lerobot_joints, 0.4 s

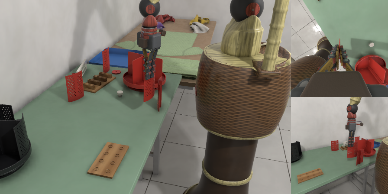R joints -8 3 37 117 2 22 -44, 417 58 202, 0 1 -100, 77 -64 -1, 2. Torso joints 398. Base. Camera 376 1228 699, 4 -89 -46, -100 -5 1
{"j1.pos": -8.0, "j2.pos": 3.2, "j3.pos": 37.0, "j4.pos": 117.1, "j5.pos": 1.9, "j6.pos": 22.3, "j7.pos": -44.0, "grip.pos": 2, "t1.pos": 398.1, "forward.pos": 0.0, "left.pos": 0.0, "turn_left.pos": 0.0}

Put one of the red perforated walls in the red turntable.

{"j1.pos": 5.2, "j2.pos": -0.9, "j3.pos": 33.3, "j4.pos": 118.0, "j5.pos": -0.1, "j6.pos": 29.3, "j7.pos": -53.9, "grip.pos": 0, "t1.pos": 398.0, "forward.pos": 0.1, "left.pos": -0.2, "turn_left.pos": 0.0}
